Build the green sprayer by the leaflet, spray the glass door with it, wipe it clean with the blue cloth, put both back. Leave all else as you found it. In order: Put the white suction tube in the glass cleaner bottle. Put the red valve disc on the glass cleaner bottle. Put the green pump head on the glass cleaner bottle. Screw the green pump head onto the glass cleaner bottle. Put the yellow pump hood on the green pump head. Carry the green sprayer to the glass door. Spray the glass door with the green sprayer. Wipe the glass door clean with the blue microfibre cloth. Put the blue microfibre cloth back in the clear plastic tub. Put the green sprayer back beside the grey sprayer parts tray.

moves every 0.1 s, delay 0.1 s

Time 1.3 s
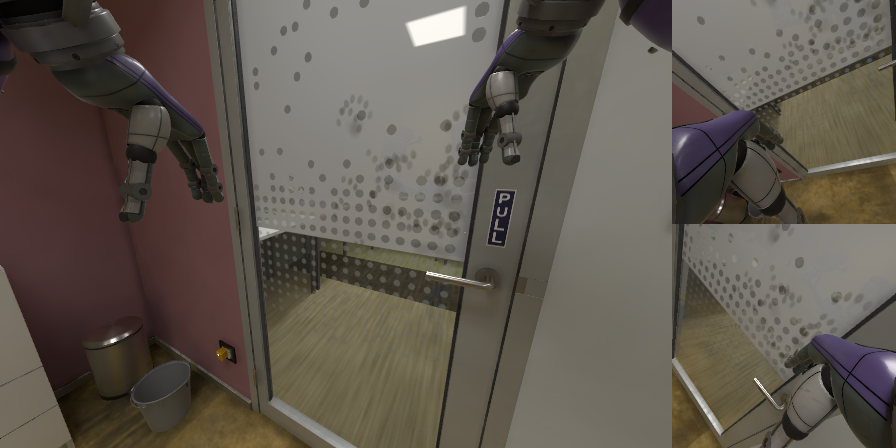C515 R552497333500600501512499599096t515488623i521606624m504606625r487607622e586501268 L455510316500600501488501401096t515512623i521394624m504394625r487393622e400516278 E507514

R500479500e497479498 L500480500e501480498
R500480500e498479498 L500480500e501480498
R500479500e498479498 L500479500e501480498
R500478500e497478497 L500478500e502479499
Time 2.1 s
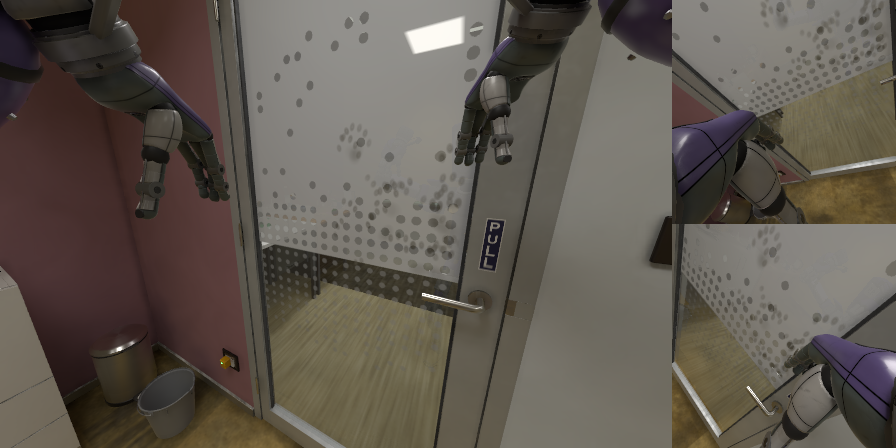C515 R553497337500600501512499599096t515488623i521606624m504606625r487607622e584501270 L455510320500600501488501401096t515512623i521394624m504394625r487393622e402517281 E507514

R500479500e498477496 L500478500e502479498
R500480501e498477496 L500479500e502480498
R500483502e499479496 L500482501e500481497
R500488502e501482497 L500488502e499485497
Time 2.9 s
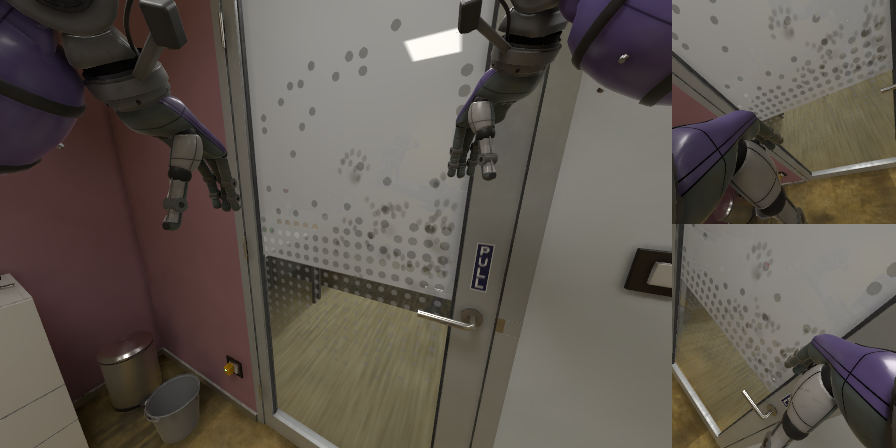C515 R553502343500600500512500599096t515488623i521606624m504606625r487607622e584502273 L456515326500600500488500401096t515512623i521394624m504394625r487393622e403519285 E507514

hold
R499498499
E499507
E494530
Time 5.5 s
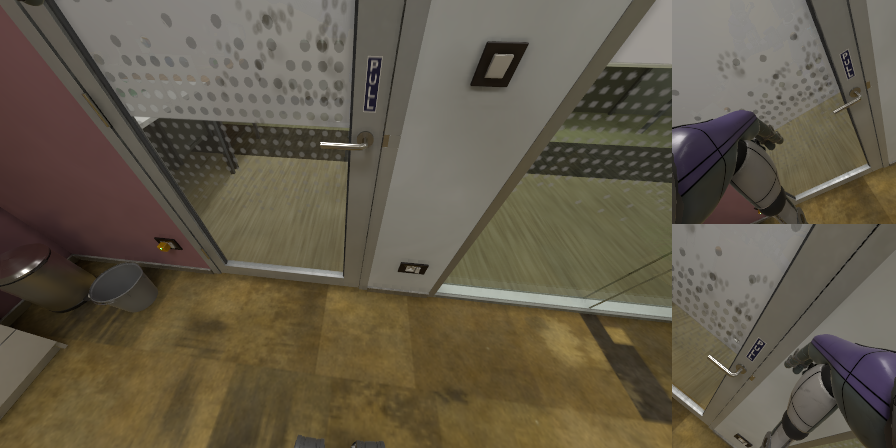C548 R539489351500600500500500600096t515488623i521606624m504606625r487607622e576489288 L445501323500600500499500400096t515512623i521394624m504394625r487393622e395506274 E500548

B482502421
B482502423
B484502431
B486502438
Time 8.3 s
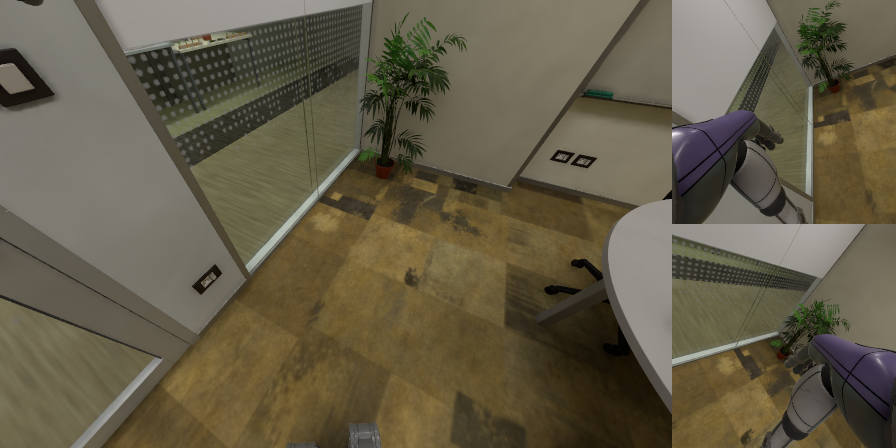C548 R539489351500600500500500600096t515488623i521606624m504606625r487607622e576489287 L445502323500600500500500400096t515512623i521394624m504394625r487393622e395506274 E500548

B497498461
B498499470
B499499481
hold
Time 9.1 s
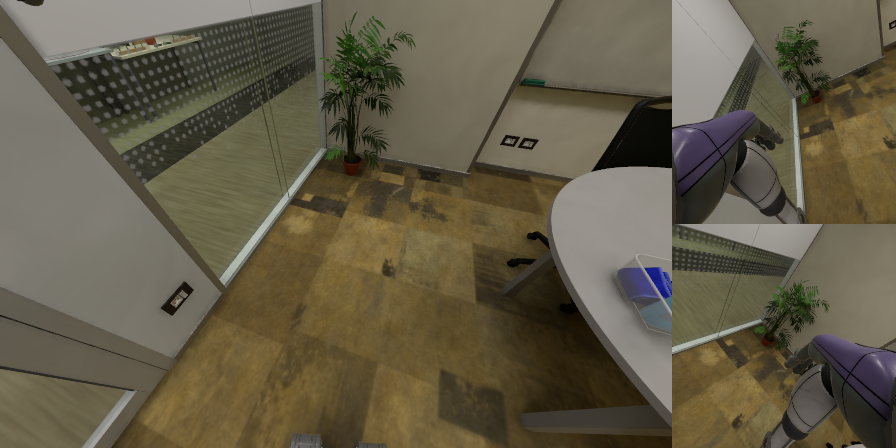C548 R539489351500600500500500600096t515488623i521606624m504606625r487607622e578489286 L445502323500600500499500400096t515512623i521394624m504394625r487393622e396506275 E500548

B500498458
B500498449
B500497442
B500497435
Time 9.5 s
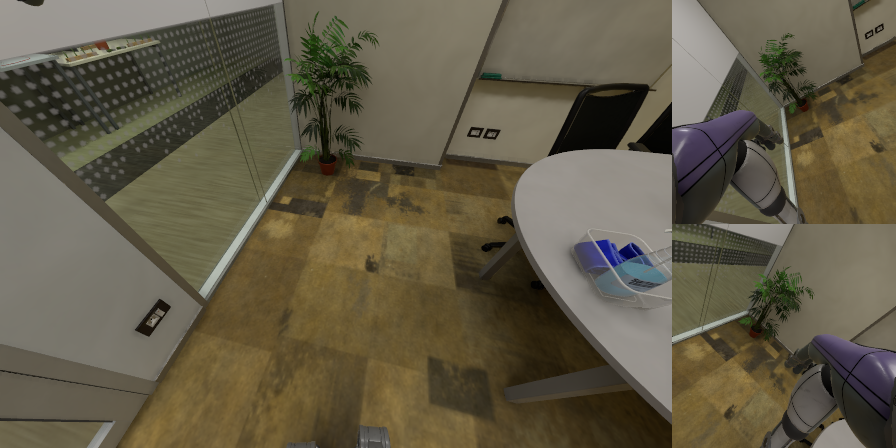C548 R539489351500600500500500600096t515488623i521606624m504606625r487607622e577489287 L445502323500600500499500400096t515512623i521394624m504394625r487393622e395506274 E500548

B500497428
B500497422
B501497418
B501497415
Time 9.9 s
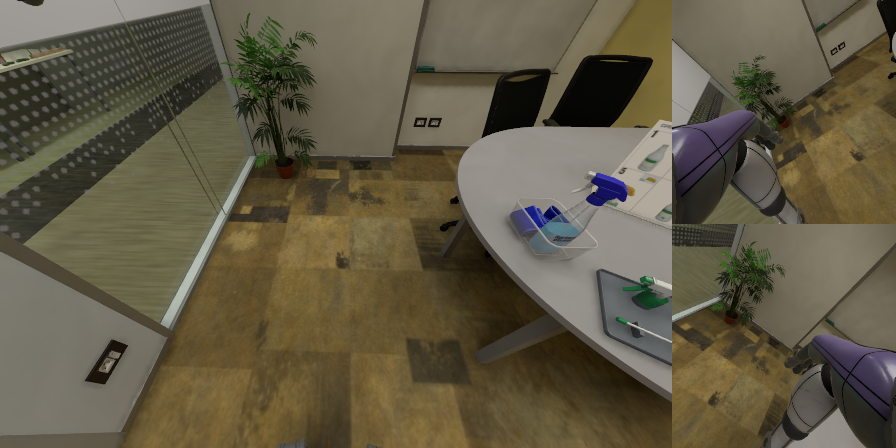C548 R539489351500600500500500600096t515488623i521606624m504606625r487607622e576489287 L445502323500600500499500400096t515512623i521394624m504394625r487393622e395506273 E500548

B500497414
B500497413
B500497414
B501496416
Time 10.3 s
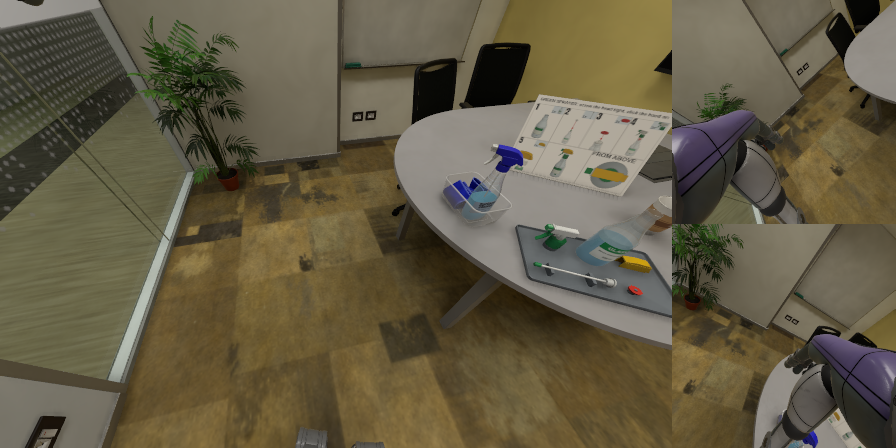C548 R539489351500600500500500600096t515488623i521606624m504606625r487607622e576489287 L445501323500600500499500400096t515512623i521394624m504394625r487393622e395506273 E500548

B500496418
B500497423
B500497427
B501498433
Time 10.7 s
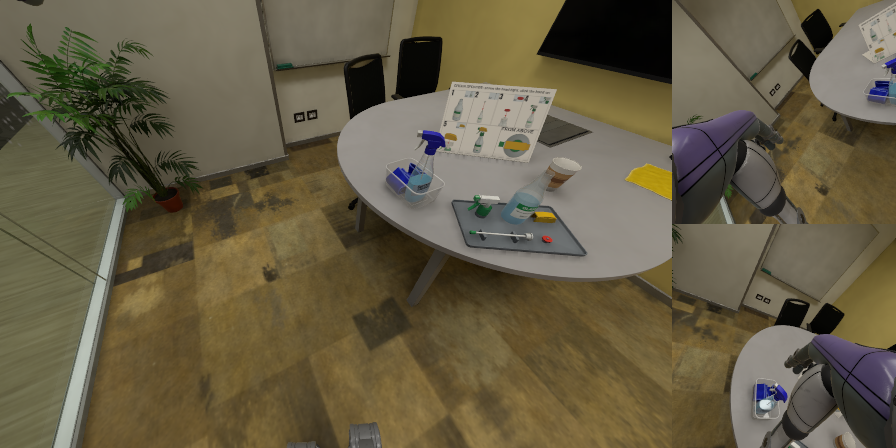C548 R539489351500600500500500600096t515488623i521606624m504606625r487607622e576489287 L445502323500600500499500400096t515512623i521394624m504394625r487393622e395506273 E500548

B500498440
B500498449
B500498456
B501498464
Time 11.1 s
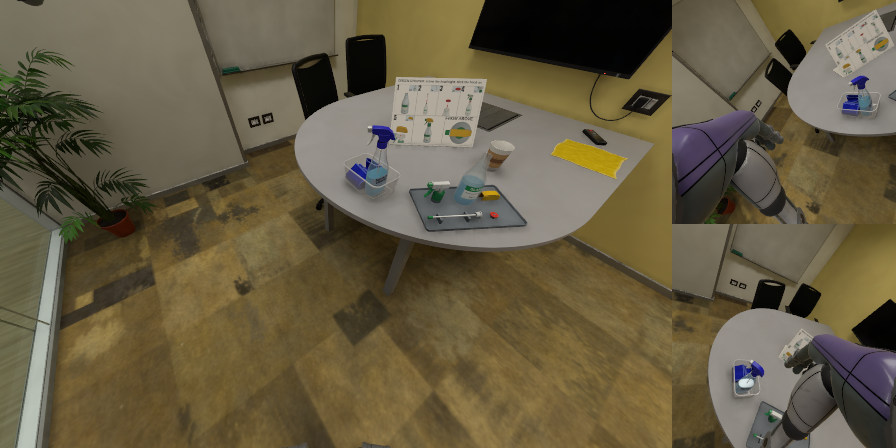C548 R539489351500600500500500600096t515488623i521606624m504606625r487607622e577489286 L445502323500600500500500400096t515512623i521394624m504394625r487393622e396506274 E500548

B500499475
B500500485
hold
hold
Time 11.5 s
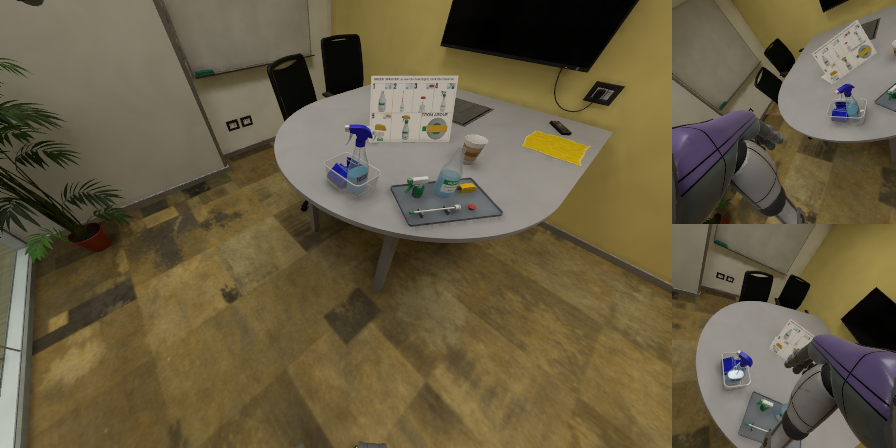C548 R539489351500600500500500600096t515488623i521606624m504606625r487607622e578489285 L445502323500600500500500400096t515512623i521394624m504394625r487393622e396506276 E500548

hold
hold
hold
hold
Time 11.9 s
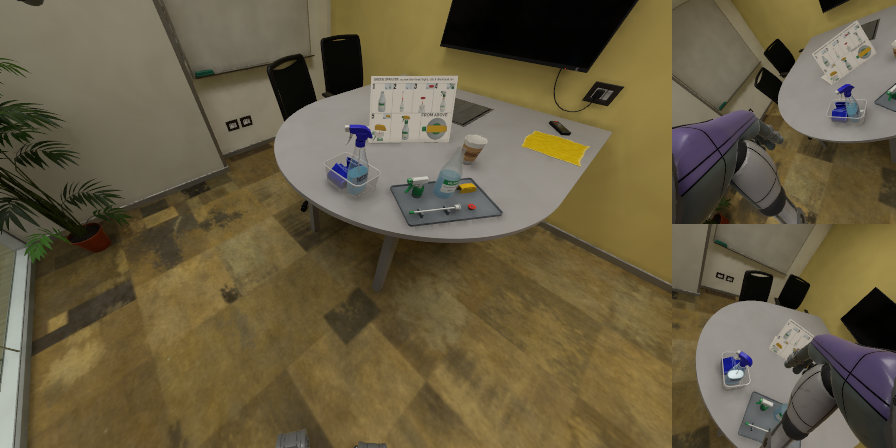C548 R539489351500600500500500600096t515488623i521606624m504606625r487607622e578489285 L445502323500600500499500400096t515512623i521394624m504394625r487393622e397506276 E500548

L500502500
L501510503502502500500e493506495
L501522507504504499500e486514490
L501535511507506499500
L501545513509507498500
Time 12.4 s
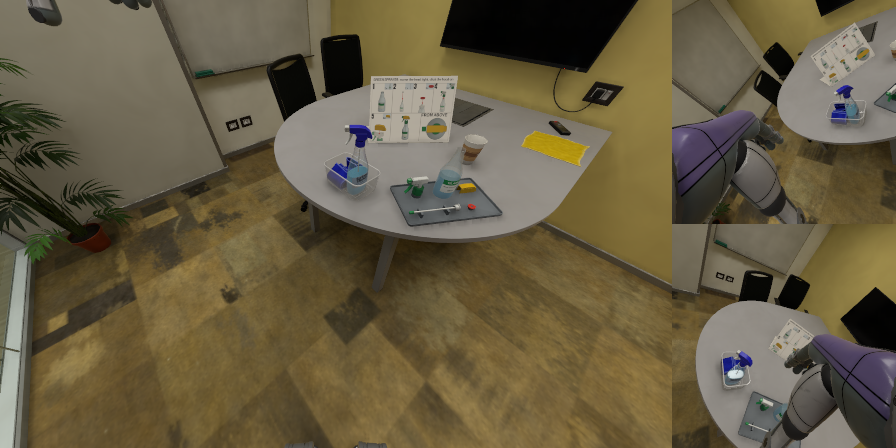C548 R539489351500600500500500600096t515488623i521606624m504606625r487607622e578489285 L445506325501600503497503400096t515512623i521394624m504394625r487393622e394509274 E500548

L502550515510508498500
L502553516510508498500
L502553516511508498500
L502552515511508497500
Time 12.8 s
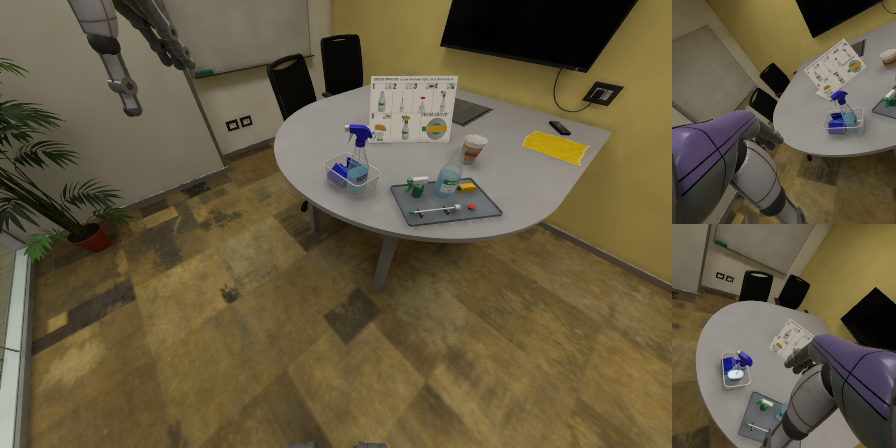C548 R539489351500600500500500600096t515488623i521606624m504606625r487607622e578489285 L446525331504599516487516402096t515512623i521394624m504394625r487393622e386522268 E500548

L502552515510508498500
L502552516510508498500e488518475
L502551516510508498500
L501549515510508498500
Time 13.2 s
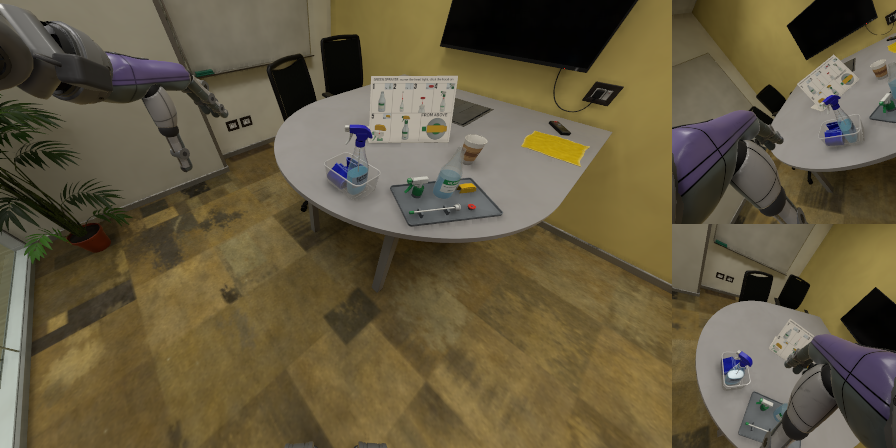C548 R539489351500600500500500600096t515488623i521606624m504606625r487607622e578489285 L447546338509595529476531408096t515512623i521394624m504394625r487393622e380532258 E500548

L501540512508506498500
L500528509506504498500
L500515505503502499500
hold
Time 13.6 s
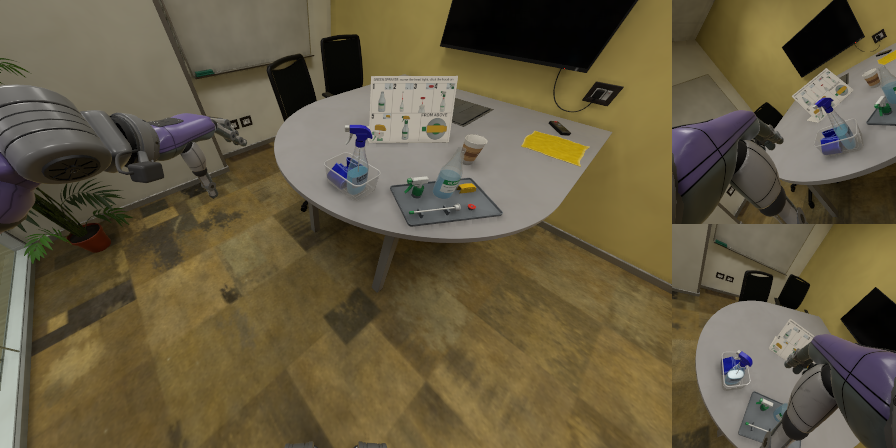C548 R539489351500600500500500600096t515488623i521606624m504606625r487607622e578489285 L448563343514591539469541414096t515512623i521394624m504394625r487393622e379538253 E500548

hold
L500500500
hold
R498501501500500501500
R493504502500499505500
R486507503499499510500
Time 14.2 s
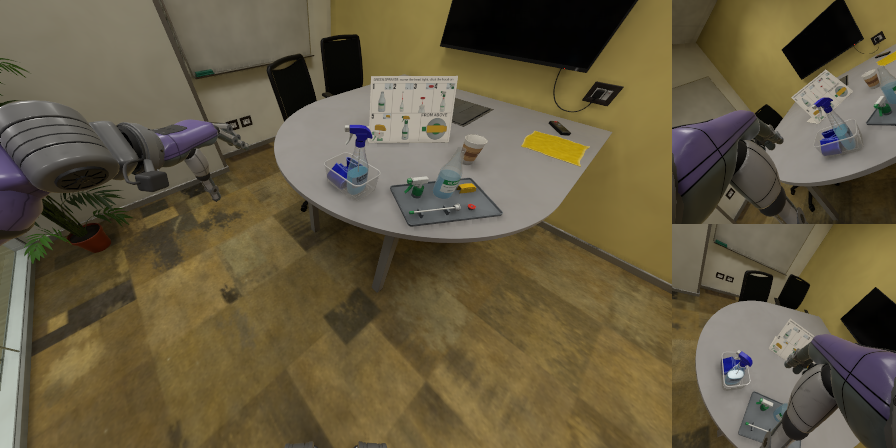C548 R539489352500600500500500600096t515488623i521606624m504606625r487607622e578489285 L448564344515591539469542415096t515512623i521394624m504394625r487393622e378538252 E500548

R479510504499498515500e505510504
R471512504498498521500e508513504
R465513502496498527500e510518506
R460511498493499532500e511521506
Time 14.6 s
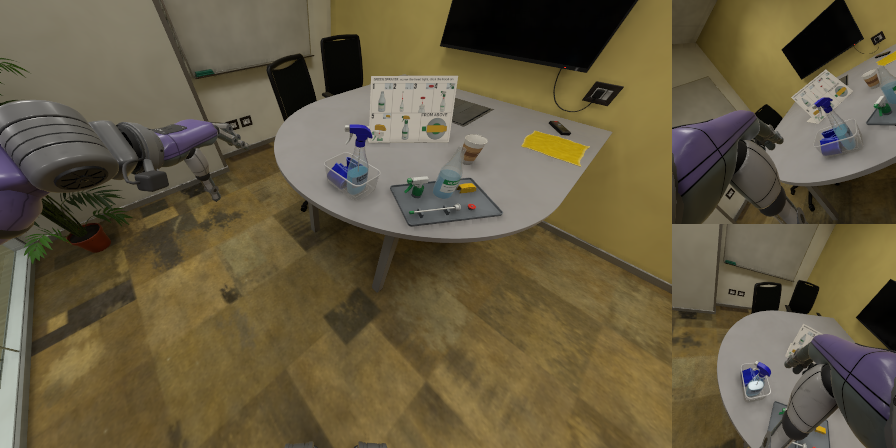C548 R530493353480598498498501600096t515488623i521606624m504606625r487607622e580493287 L448564344515591539469542415096t515512623i521394624m504394625r487393622e379538252 E500548

R456509495488499538500e512525506
R455503491483500544500e513529506
R458494486478502549500e515533506
R466486483471503551500e517537503
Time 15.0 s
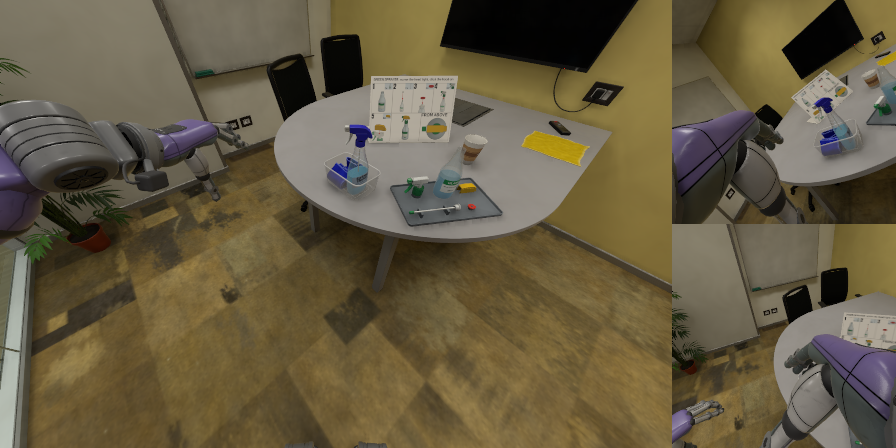C548 R511495350434574484493514599096t515488623i521606624m504606625r487607622e584502289 L448564344515591540469542415096t515512623i521394624m504394625r487393622e379538252 E500548

R475475482463503555500e517539501
R488472485455502557500e518541499
R504467491450501557500e519540494
R519470500442500557500
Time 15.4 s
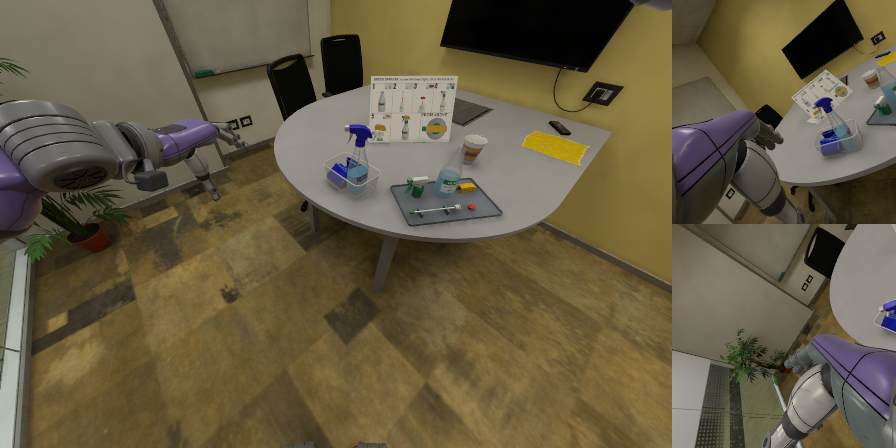C548 R499483343405499470473548584096t515488623i521606624m504606625r487607622e591517290 L448564344515591540469542415096t515512623i521394624m504394625r487393622e378538252 E500548

R534473509438498556500
R544488519433494556500
R551501526433492555500
R554520531431491554500
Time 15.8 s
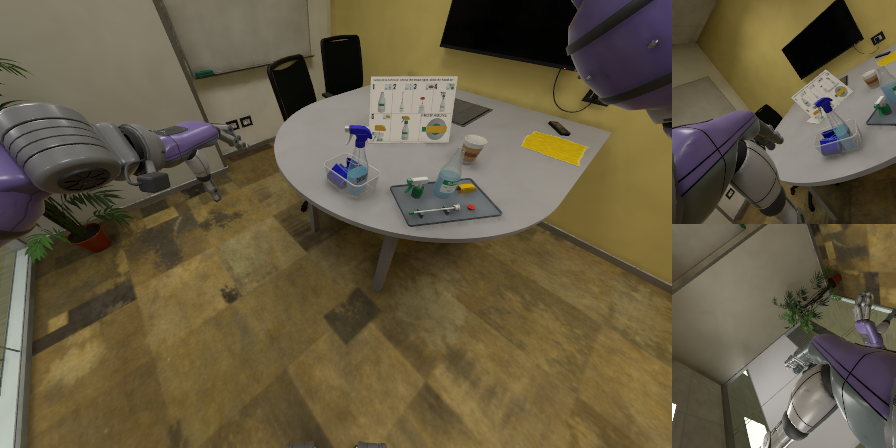C548 R512470348441420509425559531096t515488623i521606624m504606625r487607622e598534286 L448565344515591539469542415096t515512623i521394624m504394625r487393622e379538253 E500548

R553537532432490553500
R548554529433490553500
R540567523435491551500
R532576514438493548500
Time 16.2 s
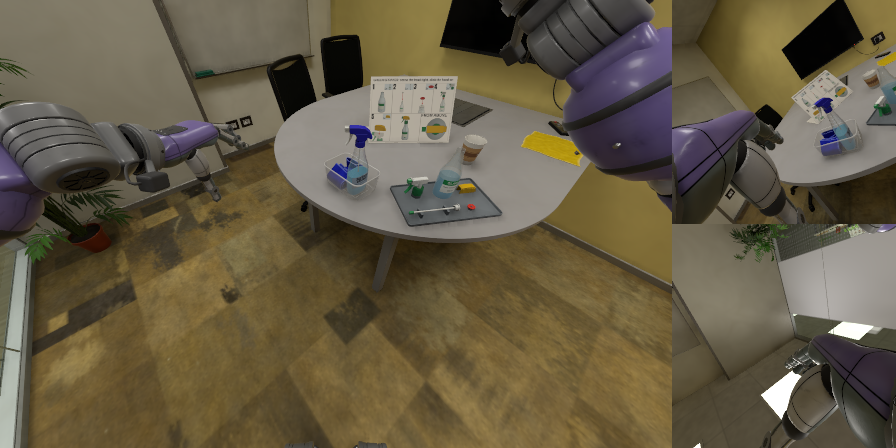C548 R535485363494442581401493488096t515488623i521606624m504606625r487607622e605547277 L448565344515591539469542415096t515512623i521394624m504394625r487393622e378538253 E500548

R527580504441497545500
R524579495446502539500
R521577488450505533500
R516570482456507527500
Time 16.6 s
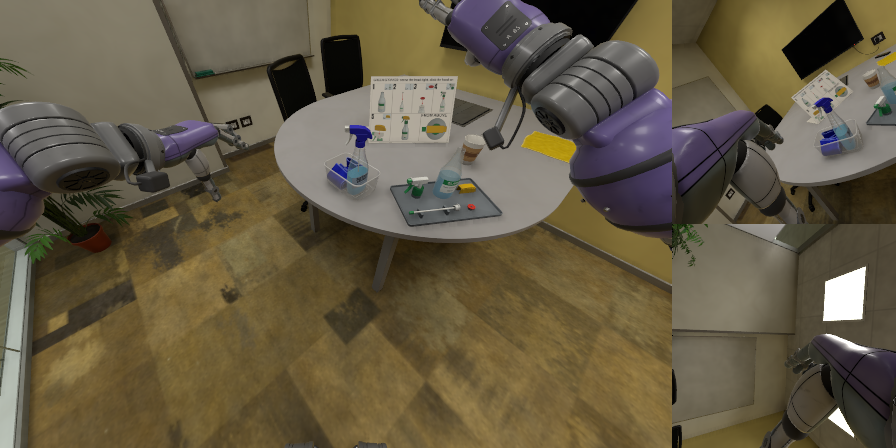C548 R547520366502523597427434517096t515488623i521606624m504606625r487607622e610556266 L448565344515591539469542415096t515512623i521394624m504394625r487393622e379538253 E500548

R512565476459508523500
R508557472464507519500e508504483
R505548471469507515500e507504485
R503539473474506511500e505502489
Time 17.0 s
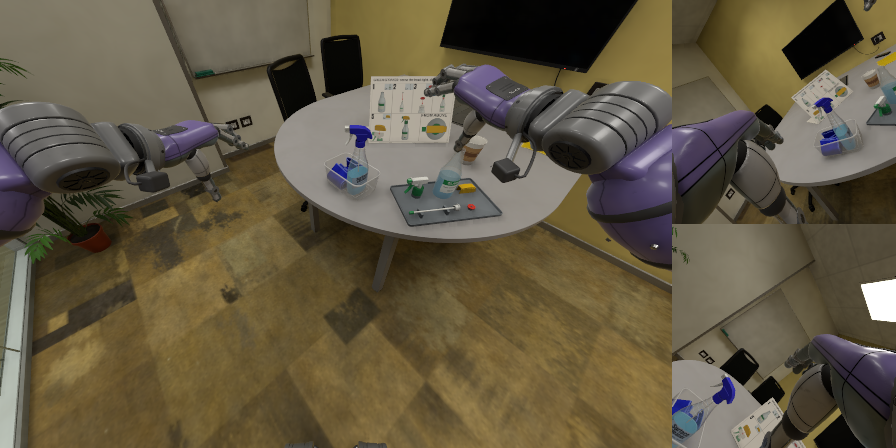C548 R552548356494572569455436563096t515488623i521606624m504606625r487607622e615558257 L448564344515591539469542415096t515512623i521394624m504394625r487393622e379538253 E500548

R502529477479505508500e504500491
R502522482484504506500e502500493
R501514487489503504500e502500496
R500507493494501502500e501500498
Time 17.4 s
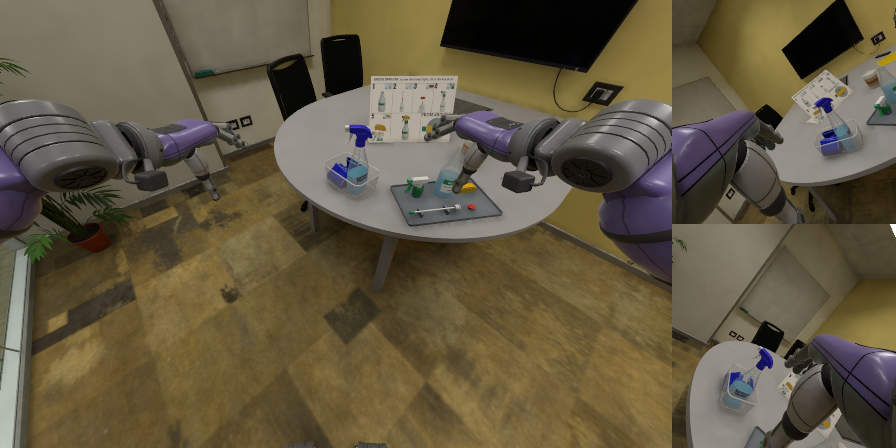C548 R553562345487589544468454583096t515488623i521606624m504606625r487607622e616558253 L448564344515591539469542415096t515512623i521394624m504394625r487393622e378538252 E500548

R500503498
hold
hold
hold
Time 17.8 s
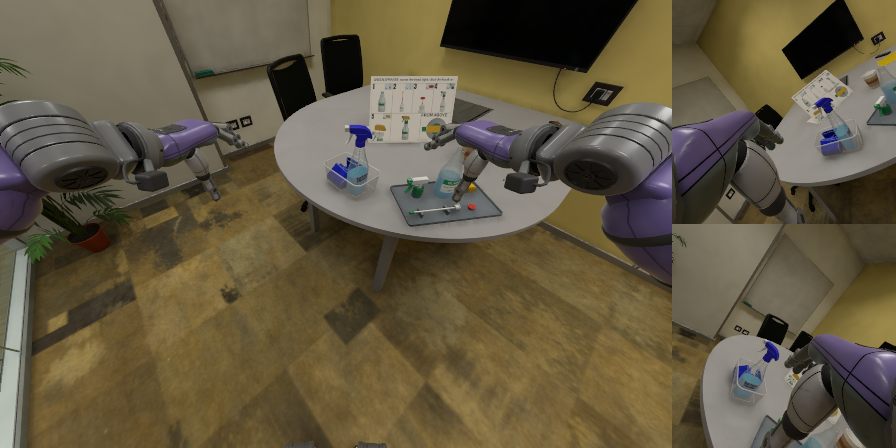C548 R553564343486591540470458585096t515488623i521606624m504606625r487607622e616558252 L448564344515591539469542415096t515512623i521394624m504394625r487393622e378538252 E500548

hold
B501498501
B502495501
B503492501
B505490501
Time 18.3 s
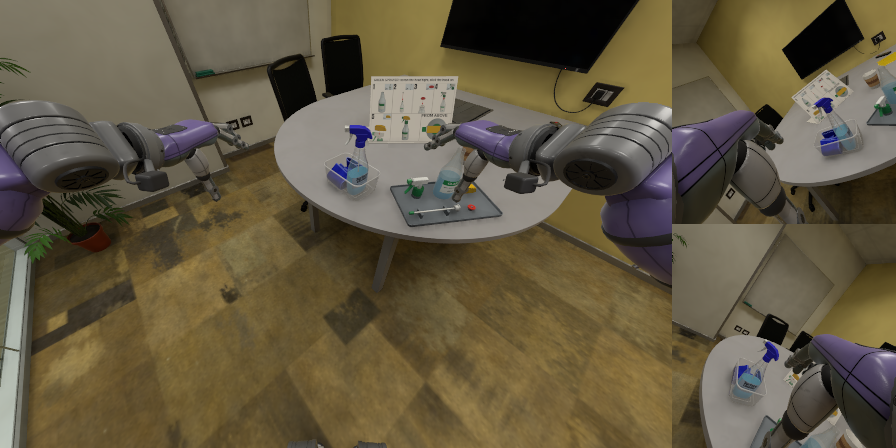C548 R553564343486591540469458585096t515488623i521606624m504606625r487607622e616558252 L448564344515591539469542415096t515512623i521394624m504394625r487393622e378538252 E500548

B506487502
B507485503
B508482504
B509480504
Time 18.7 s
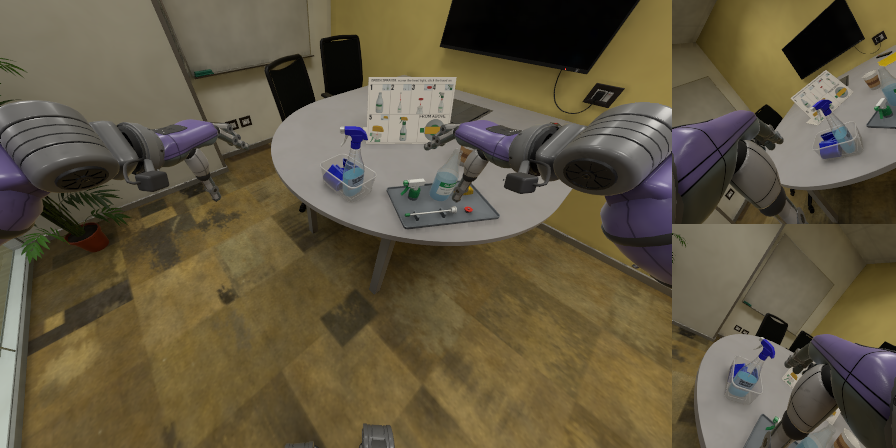C548 R553564343486591540469458585096t515488623i521606624m504606625r487607622e616558252 L448564344515591539469542415096t515512623i521394624m504394625r487393622e378538252 E500548

B510477504
B511475504
B512473505
B512471505
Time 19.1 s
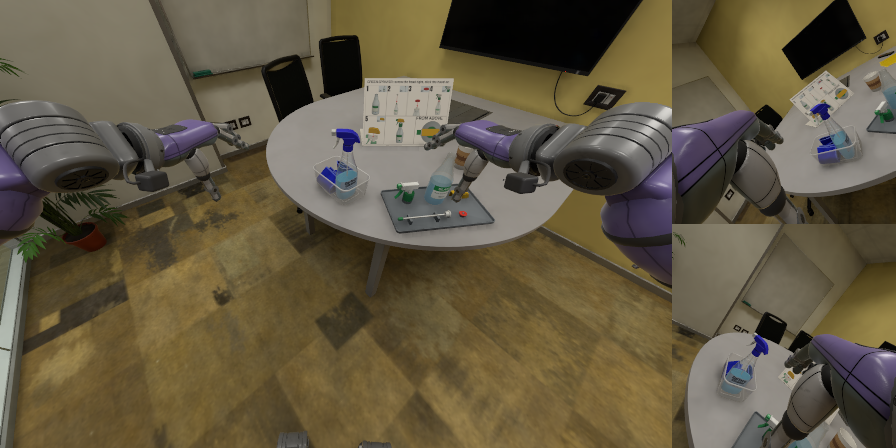C548 R553564343486591540469458585096t515488623i521606624m504606625r487607622e615558252 L448564344515591539469542415096t515512623i521394624m504394625r487393622e377538252 E500548

B513469506
B514467506
B516466506
B516464506
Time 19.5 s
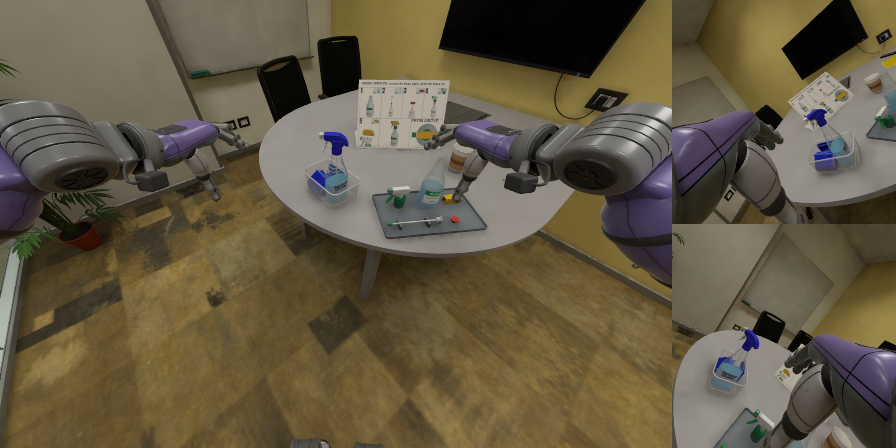C548 R553564343486591540469458585096t515488623i521606624m504606625r487607622e615558252 L448564344515591540469542415096t515512623i521394624m504394625r487393622e377538252 E500548

B517463507
B517461507
B517461507
B518459507
